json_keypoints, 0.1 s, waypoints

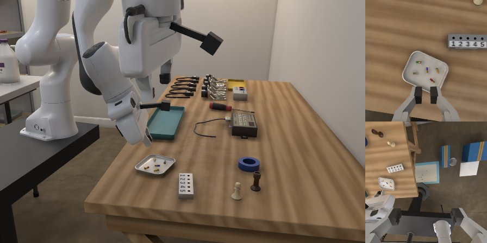R 663 -206 319, 6 6 -100, 1 -100 -6, 80. L 539 80 86, 46 13 -88, 27 -96 0, 13. Camera 832 -712 443, -22 91 -34, 97 25 3
{"right": {"points": [655.5, -213.3, 438.4, 662.3, -156.1, 321.9, 663.3, -255.9, 315.9]}, "left": {"points": [483.8, 64.4, 190.8, 543.8, 64.6, 85.6, 534.8, 96.1, 85.6]}}

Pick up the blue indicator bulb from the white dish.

{"right": {"points": [655.5, -213.4, 438.5, 662.3, -156.1, 322.0, 663.3, -255.9, 315.9]}, "left": {"points": [481.6, 59.7, 182.1, 543.0, 60.0, 77.7, 533.9, 91.5, 77.6]}}
